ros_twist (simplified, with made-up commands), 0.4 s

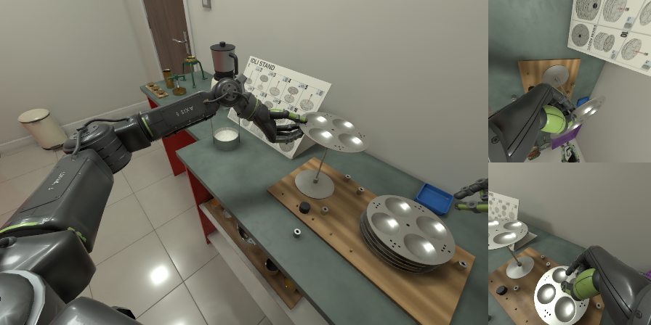R 467 -290 222, 15 54 -83, 96 -27 0, 4, tips 15 32 124, 16 60 125, 7 43 74, -10 40 66, -21 39 60. L 606 42 242, 26 -96 7, -14 4 99, 0, tips 16 -42 124, 22 -54 125, 3 -52 124, -12 -50 121, -27 -51 109. Base. Camera 101 27 544, 68 25 -68, 34 -94 0

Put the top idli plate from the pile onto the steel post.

right_twist: {linear: {x: 0.000, y: 0.000, z: 0.000}, angular: {x: 0.00, y: 0.00, z: 0.00}}
right_gripper: {position: 0.005}
right_thumb: {thumb_x: 0.000, thumb_y: 0.000, thumb_z: 0.000}
right_index: {index_x: 0.000, index_y: 0.000, index_z: 0.000}
right_middle: {middle_x: 0.000, middle_y: 0.000, middle_z: 0.000}
right_ring: {ring_x: 0.000, ring_y: 0.000, ring_z: 0.000}
right_little: {little_x: 0.000, little_y: 0.000, little_z: 0.000}
left_twist: {linear: {x: -0.008, y: -0.004, z: -0.057}, angular: {x: 0.06, y: -0.06, z: 0.05}}
left_gripper: {position: 0.000}
left_thumb: {thumb_x: 0.000, thumb_y: 0.000, thumb_z: 0.000}
left_index: {index_x: 0.000, index_y: 0.000, index_z: 0.000}
left_middle: {middle_x: 0.000, middle_y: 0.000, middle_z: 0.000}
left_ring: {ring_x: 0.000, ring_y: 0.000, ring_z: 0.000}
left_little: {little_x: 0.000, little_y: 0.000, little_z: 0.000}
cmd_vel: {linear: {x: 0.000, y: 0.000}, angular: {z: 0.000}}
